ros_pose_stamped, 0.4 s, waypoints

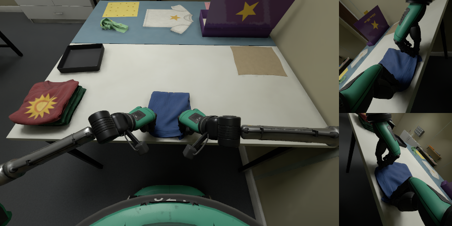R 356 -57 805, 7 5 -100, 80 59 8, 0, tips 14 41 125, 22 53 126, 3 50 126, -12 47 122, -28 49 109. L 366 72 804, 7 -5 -100, -79 60 -9, 0, tips 13 -46 122, 22 -46 124, 2 -47 125, -13 -47 122, -27 -49 109. Base. Head 0 51. Camera 121 0 1298, 54 0 -84, 0 -100 0
right_pose: {position: {x: 0.3563, y: -0.0567, z: 0.8047}, orientation: {x: 0.449, y: 0.892, z: 0.037, w: 0.021}}
right_gripper: {position: 0.0000}
right_thumb: {thumb_x: 0.0142, thumb_y: 0.0406, thumb_z: 0.1252}
right_index: {index_x: 0.0216, index_y: 0.0529, index_z: 0.1264}
right_middle: {middle_x: 0.0034, middle_y: 0.0502, middle_z: 0.1257}
right_ring: {ring_x: -0.0122, ring_y: 0.0472, ring_z: 0.1220}
right_little: {little_x: -0.0276, little_y: 0.0487, little_z: 0.1094}
left_pose: {position: {x: 0.3663, y: 0.0723, z: 0.8038}, orientation: {x: -0.444, y: 0.895, z: -0.040, w: 0.020}}
left_gripper: {position: 0.0000}
left_thumb: {thumb_x: 0.0127, thumb_y: -0.0464, thumb_z: 0.1224}
left_index: {index_x: 0.0219, index_y: -0.0462, index_z: 0.1243}
left_middle: {middle_x: 0.0024, middle_y: -0.0467, middle_z: 0.1247}
left_ring: {ring_x: -0.0128, ring_y: -0.0468, ring_z: 0.1219}
left_little: {little_x: -0.0273, little_y: -0.0485, little_z: 0.1087}
base: {forward: 0.0000, left: 0.0000, turn_left: 0.000}
head: {pan: 0.001, tilt: 0.892}

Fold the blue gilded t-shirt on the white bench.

right_pose: {position: {x: 0.3745, y: -0.0637, z: 0.8356}, orientation: {x: 0.449, y: 0.893, z: 0.031, w: 0.018}}
right_thumb: {thumb_x: 0.0186, thumb_y: 0.0749, thumb_z: 0.1085}
right_index: {index_x: 0.0190, index_y: 0.0311, index_z: 0.1162}
right_middle: {middle_x: 0.0046, middle_y: 0.0413, middle_z: 0.1208}
right_ring: {ring_x: -0.0122, ring_y: 0.0471, ring_z: 0.1219}
right_little: {little_x: -0.0273, little_y: 0.0489, little_z: 0.1094}
left_pose: {position: {x: 0.3826, y: 0.0686, z: 0.8351}, orientation: {x: -0.444, y: 0.895, z: -0.034, w: 0.016}}
left_gripper: {position: 0.0002}
left_thumb: {thumb_x: 0.0187, thumb_y: -0.0713, thumb_z: 0.1094}
left_index: {index_x: 0.0184, index_y: -0.0306, index_z: 0.1168}
left_middle: {middle_x: 0.0046, middle_y: -0.0392, middle_z: 0.1206}
left_ring: {ring_x: -0.0128, ring_y: -0.0473, ring_z: 0.1219}
left_little: {little_x: -0.0272, little_y: -0.0485, little_z: 0.1088}
base: {forward: 0.0001, left: 0.0000, turn_left: 0.000}
